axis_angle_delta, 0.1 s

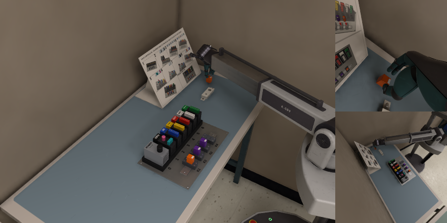R 588 -649 63, 0 0 -100, -39 -92 0, 33, tips 15 24 121, 24 72 123, 7 72 122, -9 32 79, -18 32 71. Base. Camera 448 968 1142, 18 -74 -65, -97 -24 1

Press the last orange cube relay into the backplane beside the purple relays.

position: 0.0 0.0 -1.7; rotation: -0.08 -0.58 -0.81 0.1; gripper: 1.8; thumb: 0.0 0.6 0.0; index: 0.0 -0.7 0.0; middle: 0.0 -0.5 0.0; ring: 0.0 0.0 -0.2; little: 0.1 0.0 0.1
base: 0.0 0.0 0.0
